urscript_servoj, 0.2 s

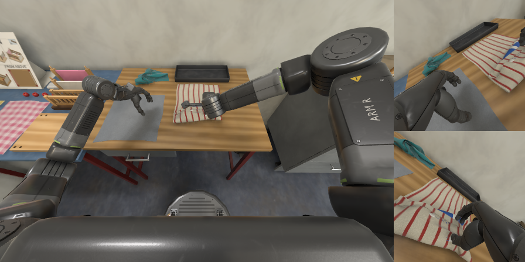R joints 104 15 -129 100 -144 61 -64, 550 -45 859, 22 0 -98, 98 -2 22, 34, tips 15 22 124, 24 71 125, 6 71 125, -10 40 66, -21 39 60. L joints 37 40 -23 98 53 -74 21, 540 250 882, -5 -24 -97, -99 16 1, 75, tips 15 -2 124, 23 -92 125, 6 -91 125, -10 -40 66, -22 -39 59. Torso joints 283. Base. Head 0 54. Camera 88 2 1359, 54 0 -84, 0 -100 0
servoj([1.8076, 0.2618, -2.2544, 1.7473, -2.5149, 1.0563, -1.1170]) # right
rq_move(165) # right
set_thumb([0.015, 0.022, 0.124]) # right
set_index([0.024, 0.071, 0.125]) # right
set_middle([0.006, 0.071, 0.125]) # right
set_ring([-0.010, 0.040, 0.066]) # right
set_little([-0.021, 0.039, 0.060]) # right
servoj([0.6483, 0.7052, -0.3997, 1.7067, 0.9190, -1.2990, 0.3588]) # left
rq_move(57) # left
set_thumb([0.015, -0.002, 0.124]) # left
set_index([0.023, -0.092, 0.125]) # left
set_middle([0.006, -0.091, 0.125]) # left
set_ring([-0.010, -0.040, 0.066]) # left
set_little([-0.022, -0.039, 0.059]) # left
set_torso([0.283])
set_base([0.000, 0.000, 0.0000])
set_head([-0.0002, 0.9487])

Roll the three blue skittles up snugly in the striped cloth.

servoj([1.8461, 0.2931, -2.2432, 1.7465, -2.4373, 0.9910, -1.1889]) # right
servoj([0.6732, 0.6678, -0.4356, 1.7233, 0.8521, -1.3335, 0.4293]) # left
rq_move(113) # left
set_thumb([0.015, -0.014, 0.124]) # left
set_index([0.023, -0.080, 0.125]) # left
set_middle([0.006, -0.079, 0.125]) # left
set_little([-0.021, -0.039, 0.059]) # left
set_base([0.000, 0.000, -0.0001])
